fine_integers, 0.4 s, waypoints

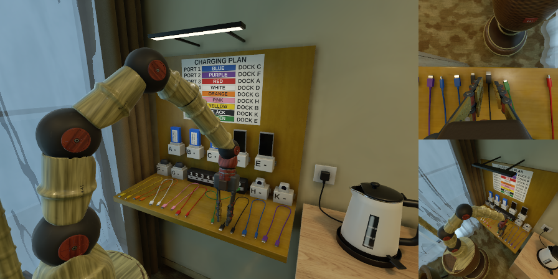R 481 -203 37, -17 -1 -98, -3 100 -1, 26. Base. Camera -181 -457 552, 87 42 -26, 43 -90 0
48112,-20349,3731,490,-29663,178,2611,0,0,0

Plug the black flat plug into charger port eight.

48091,-20329,2074,490,-29662,175,2608,1,-74,0
